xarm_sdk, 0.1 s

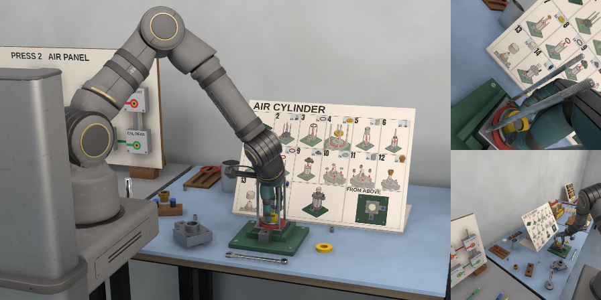R 378 -282 858, 1 0 -100, 100 2 1, 28, tips 13 15 105, 17 56 105, 4 56 106. Base. Camera -976 -688 1414, 90 34 -27, 35 -94 -2
arm.set_servo_cartesian([378.4, -282.3, 858.4, 179.7, 0.0, 91.0])
arm.set_gripper_position(300)
arm.move_thumb(12.7, 15.2, 105.0)
arm.move_index(17.5, 56.2, 105.5)
arm.move_middle(3.7, 56.3, 105.5)
base.move(0.0, 0.0, 0.0)

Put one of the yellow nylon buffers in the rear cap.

arm.set_servo_cartesian([378.3, -282.4, 858.4, 179.8, -0.1, 91.0])
arm.set_gripper_position(145)
arm.move_thumb(12.7, 19.2, 105.0)
arm.move_index(17.5, 54.2, 105.5)
arm.move_middle(3.7, 55.3, 105.5)
base.move(-0.1, 0.0, 0.0)
